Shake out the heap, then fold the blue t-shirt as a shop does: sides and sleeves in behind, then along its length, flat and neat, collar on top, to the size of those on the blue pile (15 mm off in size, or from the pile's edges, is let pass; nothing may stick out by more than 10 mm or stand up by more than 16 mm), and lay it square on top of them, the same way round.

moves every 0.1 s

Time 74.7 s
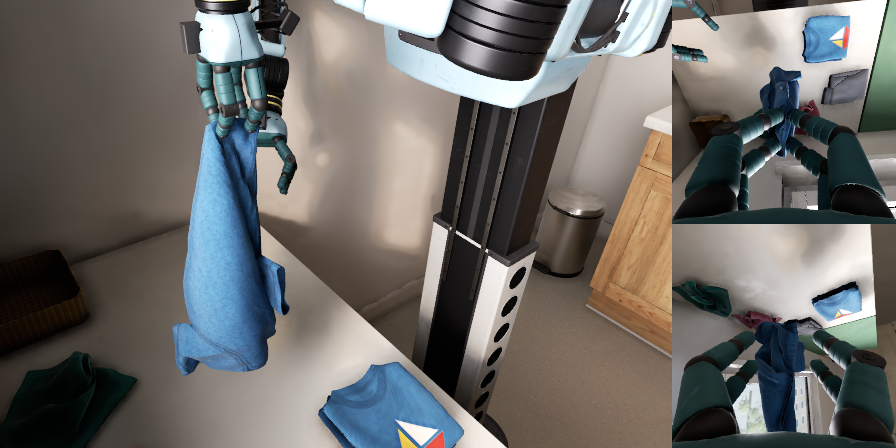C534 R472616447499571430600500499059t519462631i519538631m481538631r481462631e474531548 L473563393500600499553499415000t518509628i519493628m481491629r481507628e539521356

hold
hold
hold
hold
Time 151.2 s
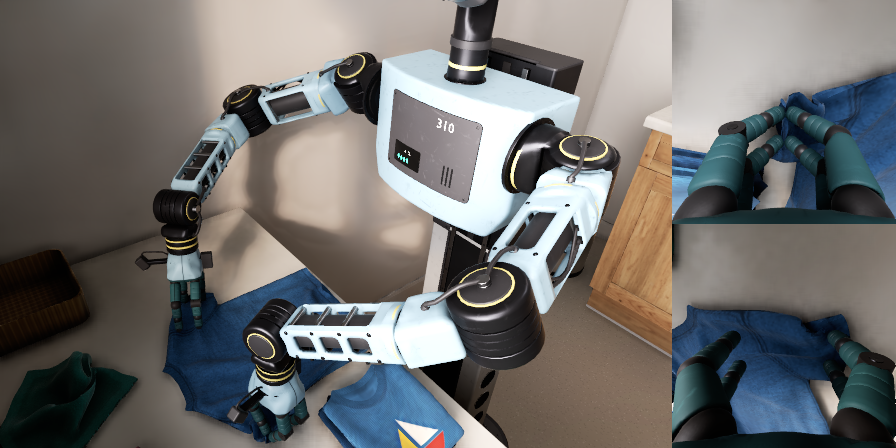C534 R434683435504597477483523596091t519447631i519554631m481554631r481448631e458608516 L484686371499600500423499564000t519509631i519494631m481493632r481508631e550599348

R500502502499502500500m500501500 L503502499500496500500
R500503502499503500500 L504502498500494500500
R500503502499503500500 L504502498499493500500
R499502502499504500500 L505502498499492500500
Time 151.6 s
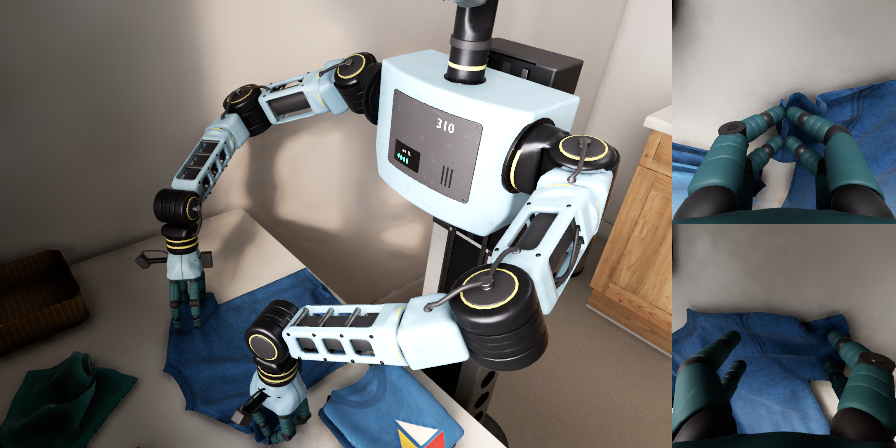C534 R433683435503597477486523596091t519447631i519554631m481553631r481448631e458608516 L485686371499600500419499558000t519509631i519494631m481493632r481508631e551599347

R499502502499504499500 L505502498499492499500
R499503502499504499500i500501500 L505502497500491499500
R499503502499504500500 L505502497500491499500
R499502502499504500500 L505502497500491500500
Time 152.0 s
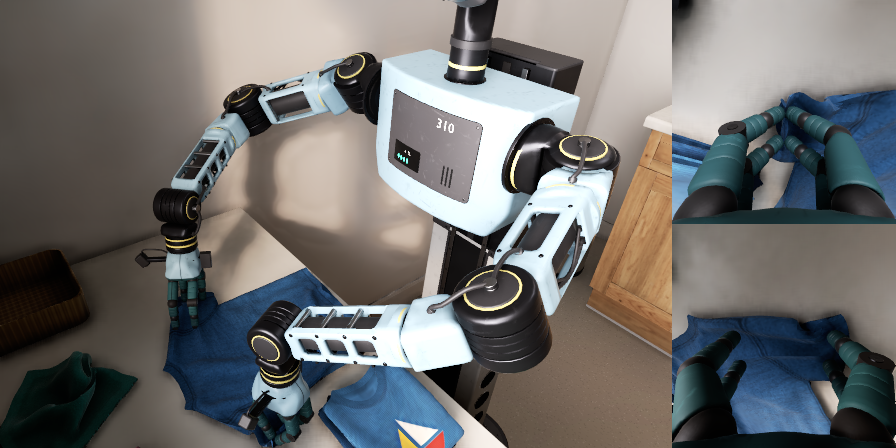C534 R433683435503597477490523597090t519447631i519553631m481553631r481448631e458608517 L486686370499600500414499551000t519509631i519494631m481493632r481508631e552599347

R499502502499504500500m500501501 L505502497500491500500
R499503502499504500500 L505502497500491500500
R499503502499504500500 L505502498500491500500
R500503502499504500500 L505502498500492500500
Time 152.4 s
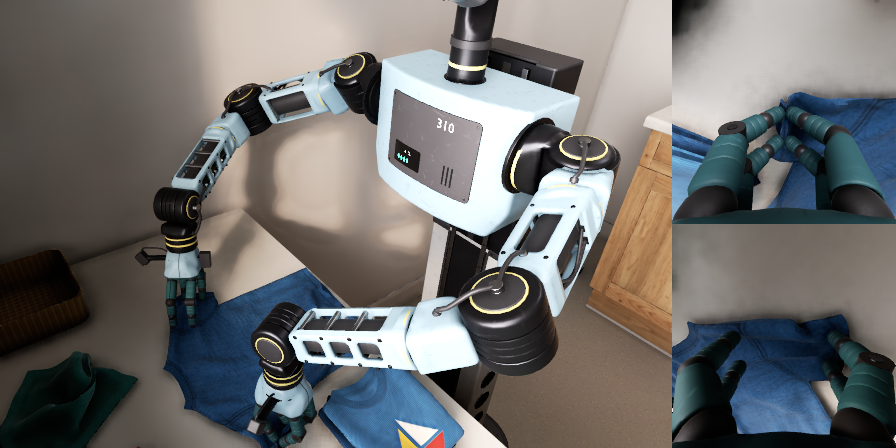C534 R432683436501597477495523597091t519447631i519553631m481552632r481448631e458608517 L487686369499600500409499541000t519509631i519494631m481493632r481508631e553599346

R500502501499504500500m500502500 L504502498500492500500
R500502501 L504502498500493499500
R500502501499502500500m500503499
hold
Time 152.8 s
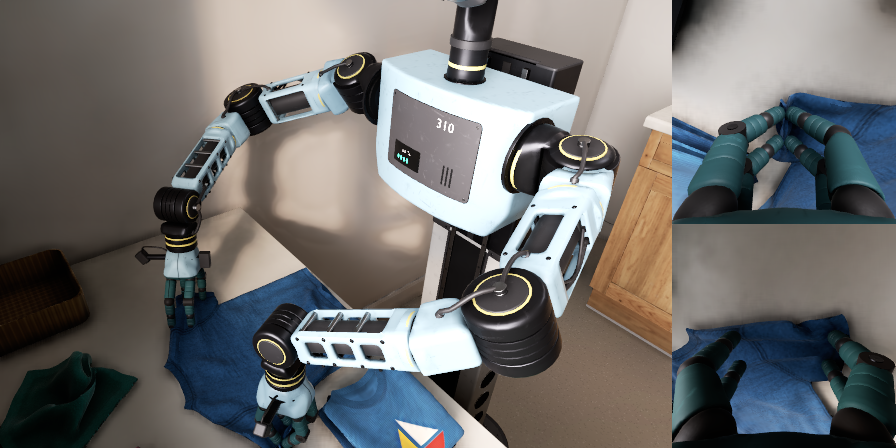C534 R432683436501597477498523597091t519447631i519554631m481552632r481448631e458608517 L488686369499600500406499535000t519509631i519494631m481493632r481508631e554599345

Ri500501500 L502503499499499500500
hold
hold
Ri500501500
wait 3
R501498500 L502502500t500476486i500532477m500534476r500467477
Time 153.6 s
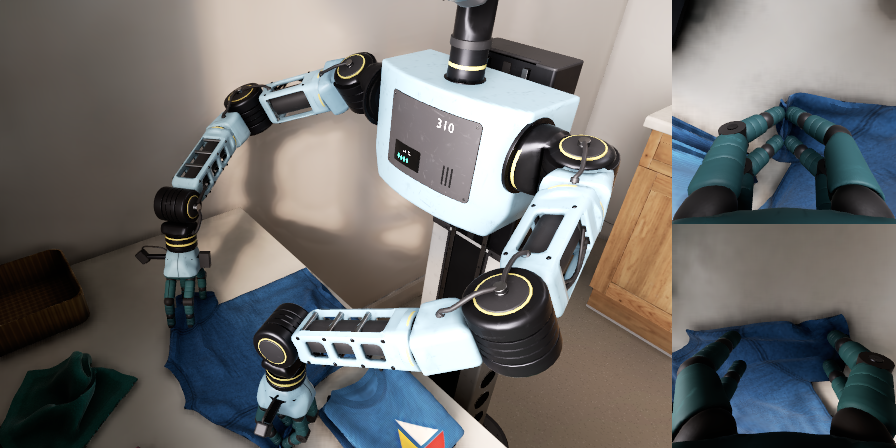C534 R432683436501597477498523597090t519447631i519553631m481554631r481448631e458608517 L488686369499600500406499534000t519509631i519494631m481493632r481508631e554599345

R502494500t500505500i500494500m500495500r500506500 L502500500t500483491i500523485m500525484r500476485
R504491499500499500500t500511500i500488500m500488500r500512500 L502499499t500500498i500502496m500503495r500497496
R506488498500497501500t500511500i500488500m500488500r500512500 L502496499t500504500i500494500m500495499r500504500
R510486497501496501500t500511500i500488500m500488500r500512500 L501493500t500518500i500480500m500481499r500519500
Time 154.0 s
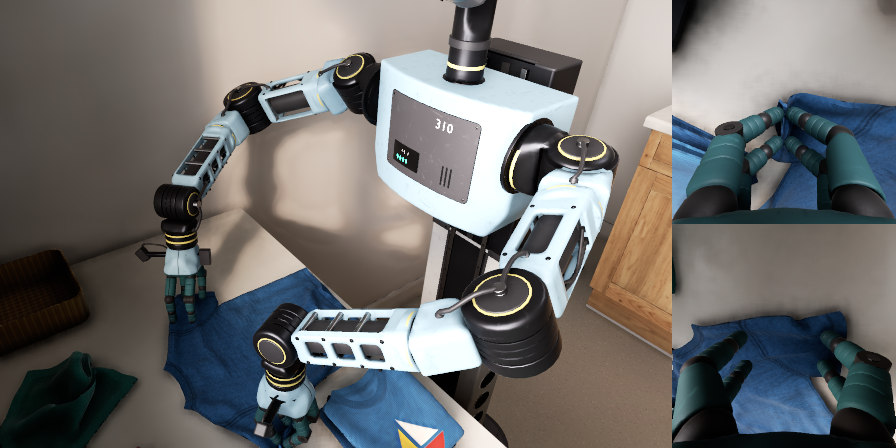C534 R432681436501597477497523597072t519456631i519544631m481545631r481457631e458607518 L488685368499600500406500534002t519510630i519492630m481491630r481509630e555598345

R512485497501495501500t500511500i500488500m500488500r500512500 L501490501500501500500t500523500i500473500m500474499r500526500
R515485496502494501500t500511500i500488500m500488500r500512500 L500489501t500515500i500482500m500482500r500518500
R516484495502494501500t500512500i500488500m500488500r500511500 L500487501500502500500t500505500i500493500m500493500r500507500
R518484494503493501500t500504499i500494499m500494499r500506499 L500485501500502500500
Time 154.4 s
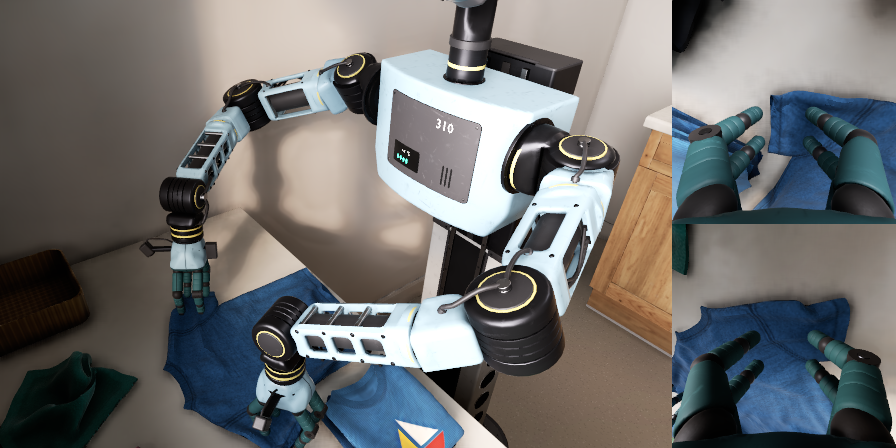C534 R436676435501598478492522597049t519468632i519533631m481533631r481468631e458605519 L488682369499600499406500535043t519530631i519470631m481470630r481530631e555597345

R521483493503493500500t500512497i500482496m500482496r500518496 L500483501500503500500i500501500
R524484493503492500500t500504499i500495499m500495499r500505499 L500483500r500499500
R526485493503492501500t500511498i500486497m500486497r500514497 L500482500500503499500
R529485493503492501500t500497502i500506502m500505502r500494502 L500482501
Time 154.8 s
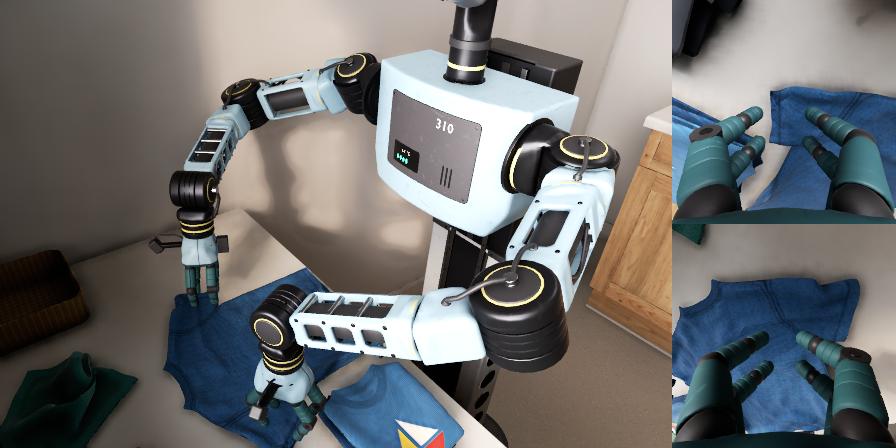C534 R444670433502598482482518597025t519479630i519519629m481520629r481481629e457604517 L488676369500600499407500538042t519529631i519470631m481471631r481530631e555594344

R532486493503492501500 L500482501501503499500
R535487492503492501500t500494501i500508502 L500484501
R537488492503491501500 L499485500500502500500
R540489491503491501500r500498500 L499486501500502500500
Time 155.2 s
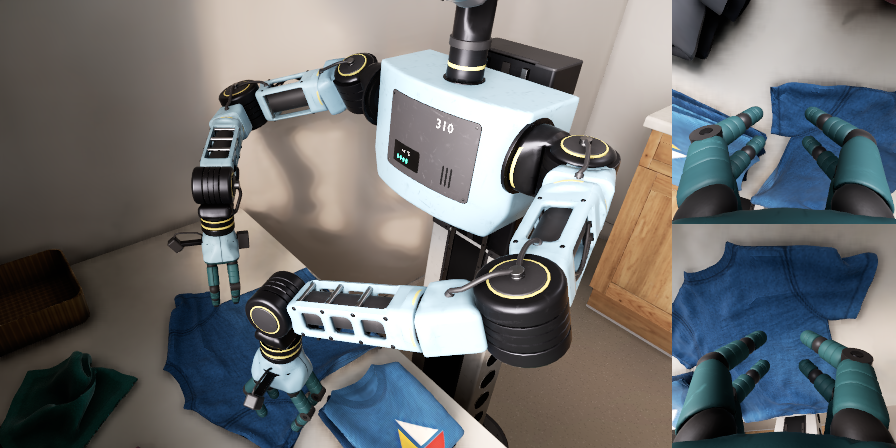C534 R455666430501599486473514595035t519474631i519525631m481525631r481475631e456605514 L487671369500600500408500540042t519529631i519471631m481471631r481529631e555592343

R542491491503491500500 L500488501
R545493490503491500500
R546494490504491501500
R548495491504491501500
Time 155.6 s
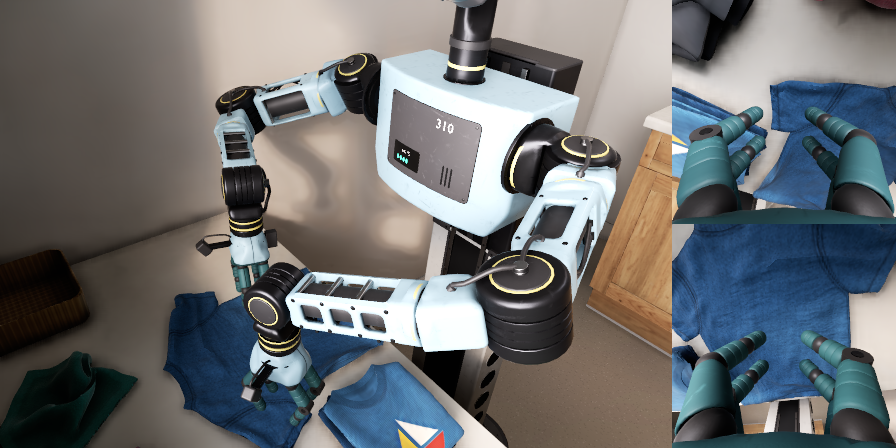C534 R467663428502599489464511593035t519474631i519526631m481526631r481474631e455606508 L487668369500600500409500542042t519529631i519471631m481471631r481529631e555590343

R550496491503492501500
R551498491503492501500
R551499490503492501500
R551501490503492500500
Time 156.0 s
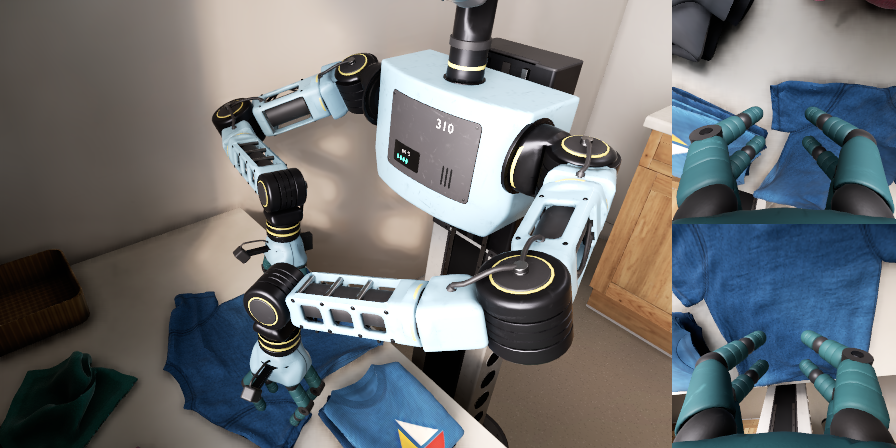C534 R486662424501600493454506588035t519474631i519526631m481526631r481474631e455610498 L487668369501600500409500542042t519529631i519471631m481471631r481529631e555590343

R550502491503492500500
R550503491502493500500
R548503492502493501500
R546503492502494500500
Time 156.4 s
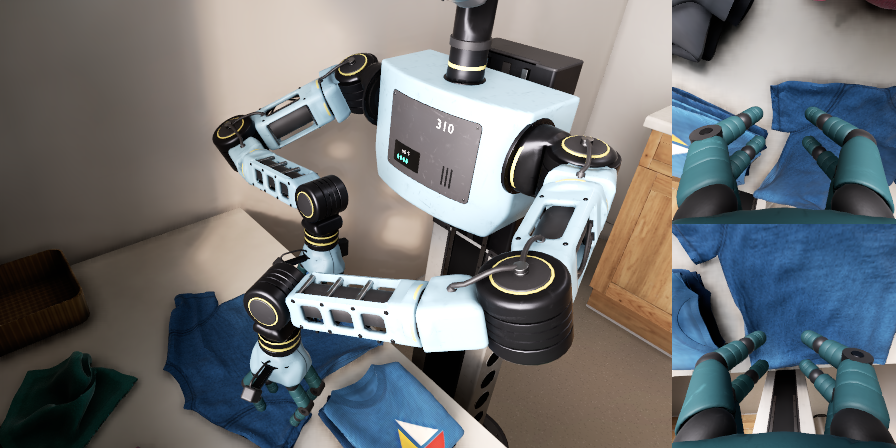C534 R502663421501600497446503584035t519474631i519526631m481526631r481474631e458614485 L487668369501600500409500542042t519529631i519471631m481471631r481529631e555590343

R543503493502494500500
R540504494502495500500
R535504495501495500500
R524503497
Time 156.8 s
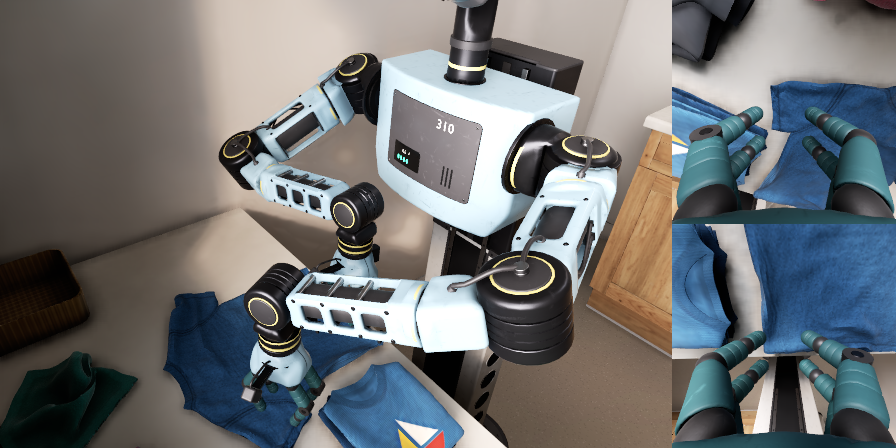C534 R516665419500600499441501581035t519474631i519526631m481526631r481474631e463618473 L487668369501600500409500542042t519529631i519471631m481471631r481529631e555590343

hold
R504500500500500500500
L500499501
hold
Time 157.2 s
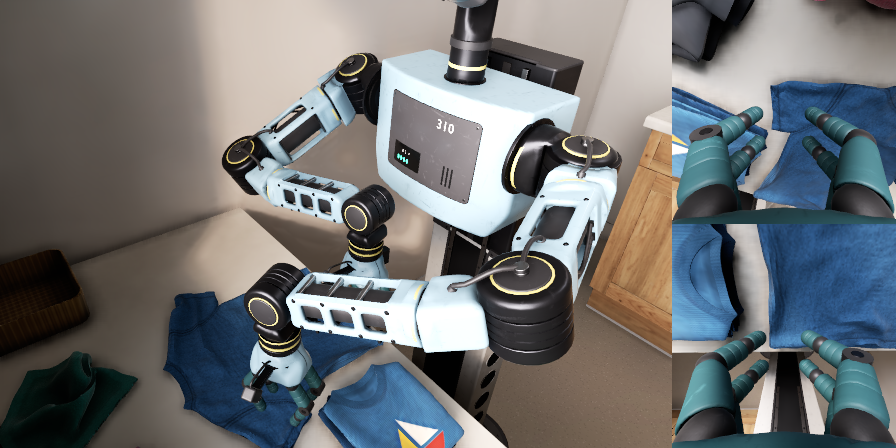C534 R519665418500600499440501580035t519474631i519526631m481526631r481474631e465618471 L487668369500600500409500542042t519529631i519471631m481471631r481529631e555590343

hold
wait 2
R499500502
hold
hold
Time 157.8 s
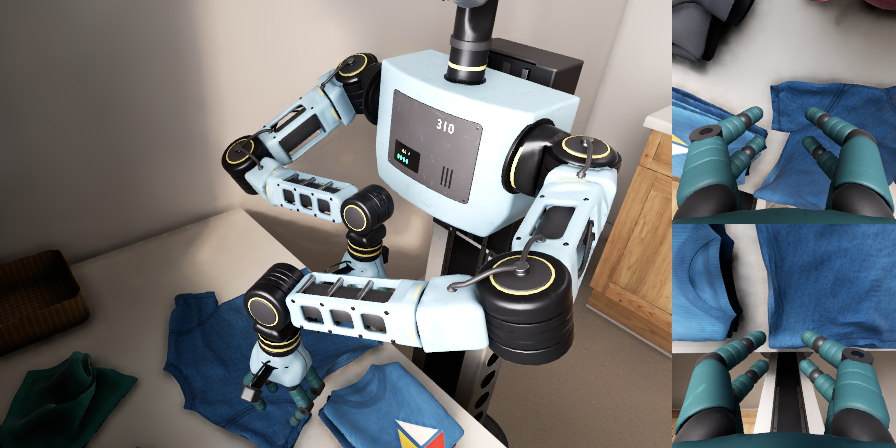C534 R519665418500600499440501580035t519474631i519526631m481526631r481474631e464618471 L487668369500600500409500542042t519529631i519471631m481471631r481529631e555590343

hold
R501500500 L501499501
hold
hold
R502503500 L501502501t500501500i500499500m500499500r500501500
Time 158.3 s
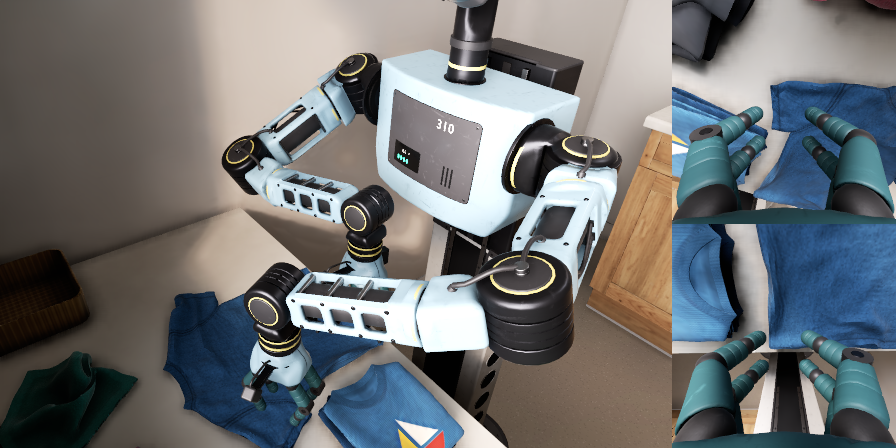C534 R519665418500600499440501580035t519474631i519526631m481526631r481474631e465618471 L487668369500600500409500542042t519529631i519470631m481471631r481529631e555590343

R502505499 L501506502
R503509498 L501510502
R504511497 L501513502500501500500
R505514497 L502514501
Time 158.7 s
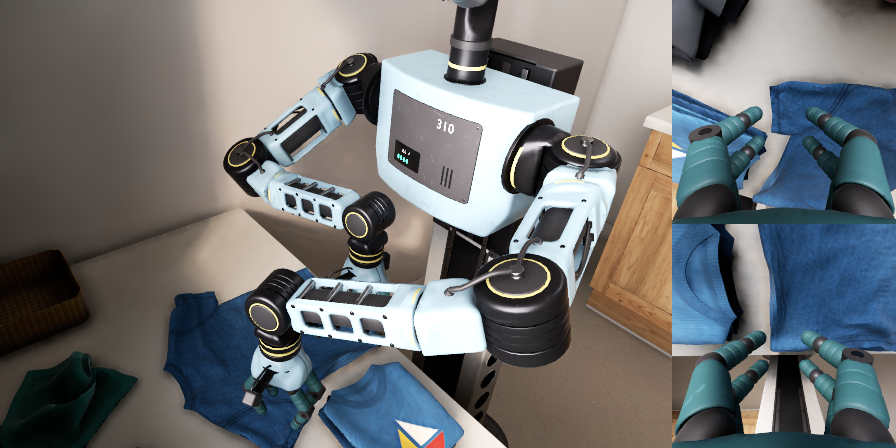C534 R520668417500600500440501580035t519474631i519526631m481526631r481474631e465619471 L487671369501600500409501542044t519530631i519470631m481470631r481530631e555592343

R505516497 L502515501
R504517498 L502516501
R504519498500499500500 L502517502
R503520498 L502517502500501501500
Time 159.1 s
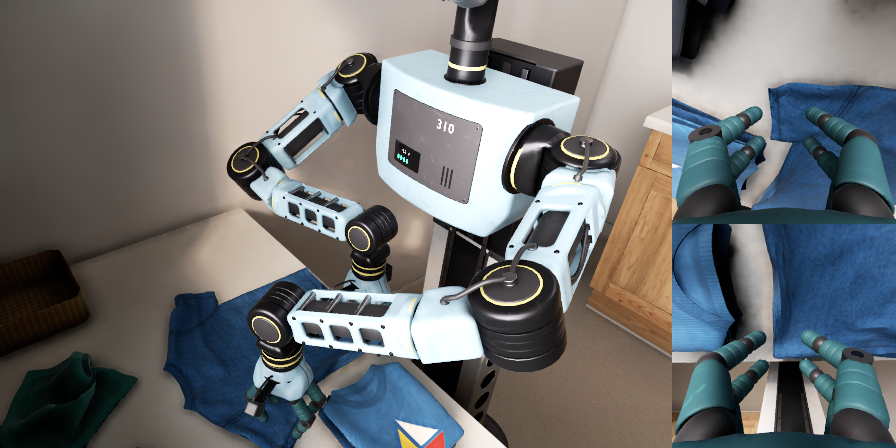C534 R521674416500600500439500580035t519474631i519526631m481526631r481474631e467621470 L488677370501600500409500542044t519530631i519470631m481470631r481530631e554594344

R502520499 L502516502
R502520499 L502516501
R501520500 L502515501
R501518500 L501512501
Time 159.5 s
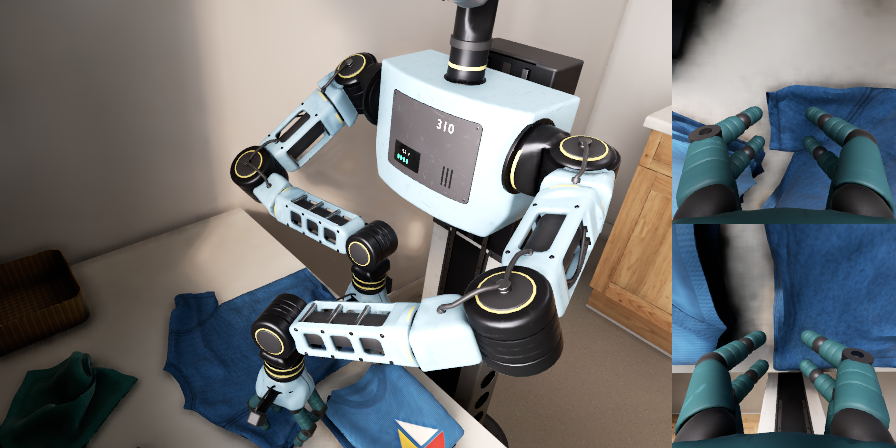C534 R521681415500600500439500579035t519474631i519526631m481526631r481474631e468623470 L488682370500600500410500543044t519530631i519470631m481470631r481530631e554597345

R501515501 L501510502
R501510501 L501506502
hold
hold
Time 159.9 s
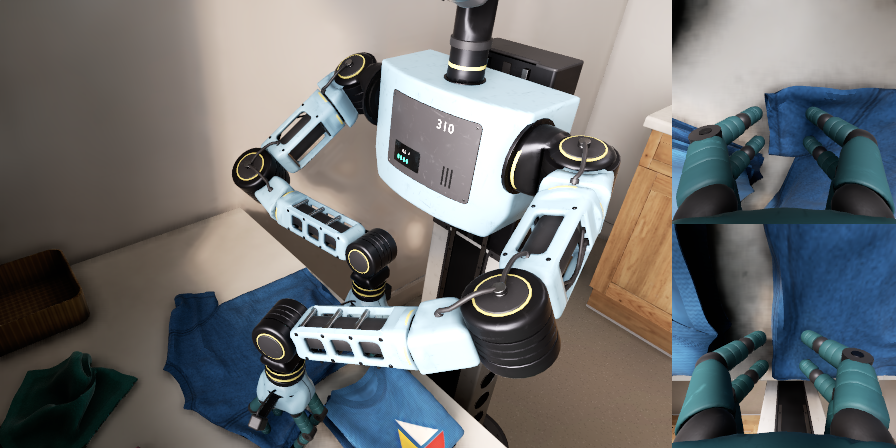C534 R522685415500600500439500579035t519474631i519526631m481526631r481474631e469624471 L488685370500600500410500543044t519530631i519470631m481470631r481530631e554599345

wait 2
L500500500
R500501501 L500501500
R500502501 L501502501
R501503501 L501503501
